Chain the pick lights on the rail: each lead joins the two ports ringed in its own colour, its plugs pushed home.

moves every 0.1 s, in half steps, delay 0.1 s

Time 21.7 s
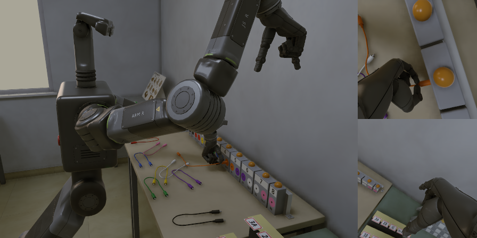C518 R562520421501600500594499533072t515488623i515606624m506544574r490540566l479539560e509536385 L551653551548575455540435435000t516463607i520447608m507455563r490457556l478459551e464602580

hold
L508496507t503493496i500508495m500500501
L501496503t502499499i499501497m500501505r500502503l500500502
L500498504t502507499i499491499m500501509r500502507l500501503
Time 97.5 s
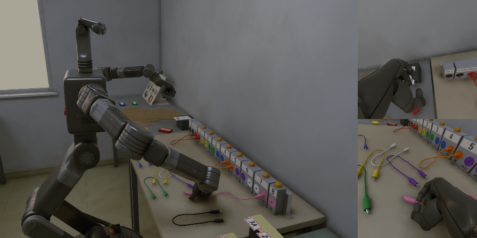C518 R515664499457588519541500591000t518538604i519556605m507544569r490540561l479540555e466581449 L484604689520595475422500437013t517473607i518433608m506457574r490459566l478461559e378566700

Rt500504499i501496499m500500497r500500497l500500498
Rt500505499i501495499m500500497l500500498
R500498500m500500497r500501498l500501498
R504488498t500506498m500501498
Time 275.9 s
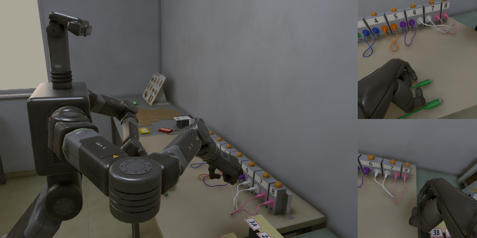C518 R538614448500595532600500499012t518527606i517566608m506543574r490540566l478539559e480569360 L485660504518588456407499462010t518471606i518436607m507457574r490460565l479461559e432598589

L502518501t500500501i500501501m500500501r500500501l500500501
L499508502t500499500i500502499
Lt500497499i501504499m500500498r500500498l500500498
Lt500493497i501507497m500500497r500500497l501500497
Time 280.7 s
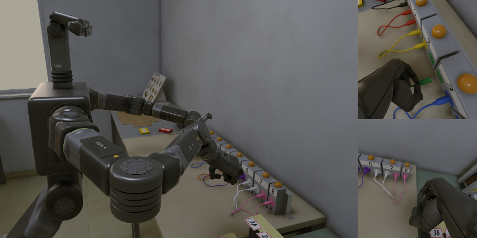C518 R538614448500595532600500499012t518527606i517566608m506543574r490540566l478539559e480569360 L534653585546587481535462414000t517462606i519445607m507455564r490458557l479459552e444588584

L510496506
L510496506
L513496505
L513496505
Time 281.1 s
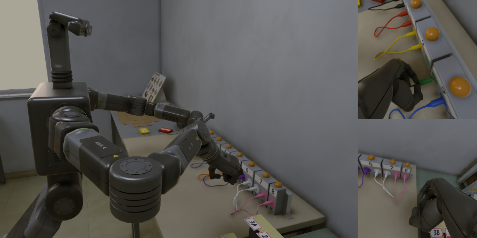C518 R538614448500595532600500499012t518527606i517566608m506543574r490540566l478539559e480569360 L537653586546587481535462414000t517462606i519445607m507455564r490458557l479459552e446588582

L516494505t502495498i501504498m500500501
L519494507i501505498m499500500r500499499
L522492506t502494497i501506497m500500499l500500499
L522492506t502494497i501507497
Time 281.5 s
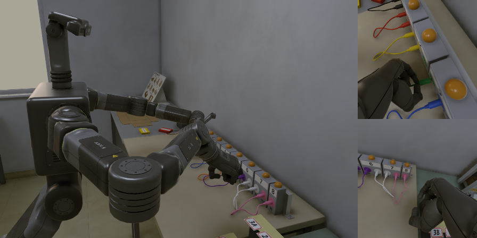C518 R537614448500595532600500499012t518527606i517566608m506543574r490540566l478539559e480569360 L538653587546587481536463414000t516461606i519445607m506455565r490458557l479459552e448588580

Lt502493496i501508496
Lt502492496r500500499
hold
hold
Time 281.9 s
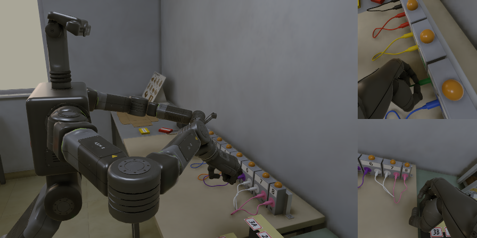C518 R537614448500595532600500499012t518527606i517566608m506543574r490540566l478539559e480569360 L539653587546587481536463414000t516461606i519444607m507455563r490457556l478459551e449588579

L507494504t502494497i501507497r500500501
L499496502t501501500i500500499m500501504r500501502l500500503
Lt501508500i499492500m500502508r500502507l501502507
L499496502t501511501i499490500m500501507r500502508
L497494501t502512502i499490501l500501502
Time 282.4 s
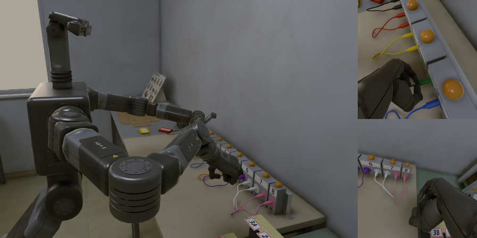C518 R538614448500595532600500498012t518527606i517566608m506543574r490540566l478539559e480569360 L539653587546587481535462414000t516463606i519443607m507457568r490459559l478460554e448588580

L489490498t501506500i500496500m499499504r500501503l500500502
L475478495t500501499i500499500r500500502e484486523
L463466487500502500500e472480535
L450460475503518499500m500500501l500500501e457478549
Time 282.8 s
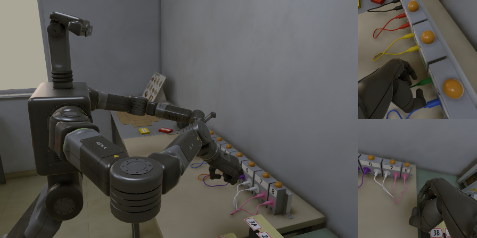C518 R538614448500595532600500498012t518527606i517566608m506543574r490540566l478539559e480568360 L538651586547586481535462414013t518473606i518434608m506457574r490460566l478461558e447587582

L440462464507538500500
L435466456512558500500
L435470452513568498500
L439480447511574497500
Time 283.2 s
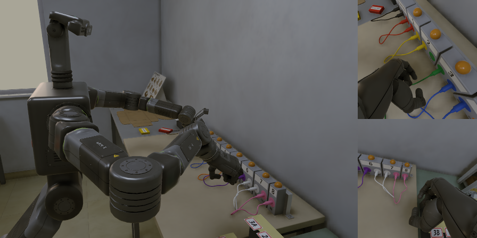C518 R538614448500595532600500499012t518527606i517566608m506543574r490540566l478539559e480568360 L527644580542587476515467407012t517472606i518434608m506457574r490460566l478461559e437583592

L440488448512576496500e436484541
L445494448511574493500e440486534
L446496449510574492500e443488529
L449500449508574491500e442492526
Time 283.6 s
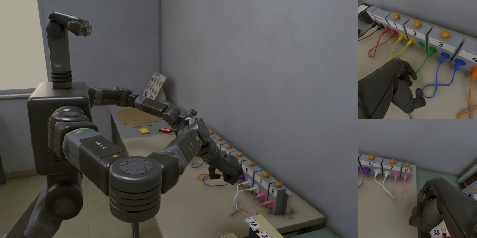C518 R538614448500595532600500499012t518527606i517566608m506543574r490540566l478539559e480568360 L516642569530589465468475409012t517472606i518434608m506457574r490460566l478461559e424580600

L450504451507574488500e444494523
L453508451505574487500e449494519
L453510453505574487500
L458514454503574488500
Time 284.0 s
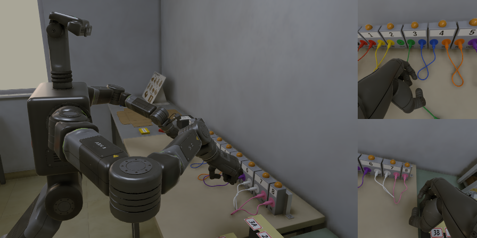C518 R538614448500595532600500499012t518527606i517566608m506543574r490540566l478539559e480569360 L506643559517589459426484434012t517472606i518434608m506457574r490460566l478461559e414579605

L458520456503574488500
L461524456499574486500
L465526458498574487500
L473528467497564489500e514482499
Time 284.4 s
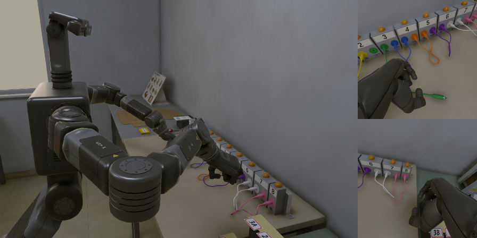C518 R537614448500595532600500499012t518527606i517566608m506543574r490540566l478539559e480568360 L497646550503589455403492478012t517472606i518434608m506457574r490460566l478461559e408578606

L479528476497556489500
L487530483496540491500
L491532488497528493500
L493524491498516496500
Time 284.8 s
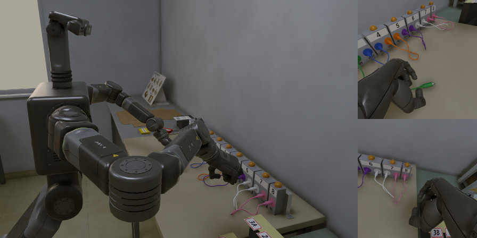C518 R538614448500595532600500499012t518527606i517566608m506543574r490540566l478539559e480568360 L492652545492589455401499515012t517472606i518434608m506457574r490460566l478461559e411576606

L495512497
L498502499500502500500
hold
L498498499
